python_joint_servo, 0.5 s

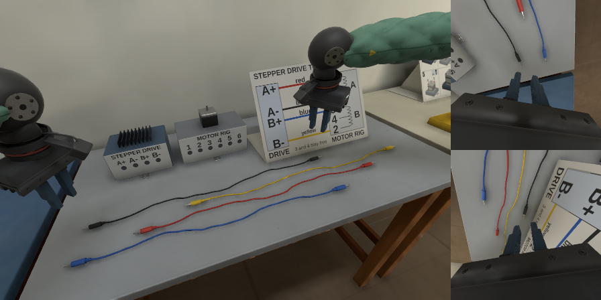R joints 100 29 -97 102 -90 91 -55, 776 -38 143, 10 -14 -99, 80 59 0, 22. L joints 125 82 -122 113 86 -92 94, 647 593 155, 7 15 -99, -90 44 0, 22. Torso joints 606. Camera 314 297 444, 81 -10 -58, -18 -98 -7
right.servo_j([1.742, 0.510, -1.697, 1.775, -1.577, 1.595, -0.952])
right.gripper.move(0.022)
left.servo_j([2.189, 1.425, -2.126, 1.967, 1.496, -1.601, 1.635])
left.gripper.move(0.022)
torso.move(0.606)

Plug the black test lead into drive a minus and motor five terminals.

right.servo_j([1.701, 0.480, -1.773, 1.727, -1.618, 1.613, -0.575])
left.servo_j([2.021, 1.335, -2.112, 1.890, 1.419, -1.567, 2.128])
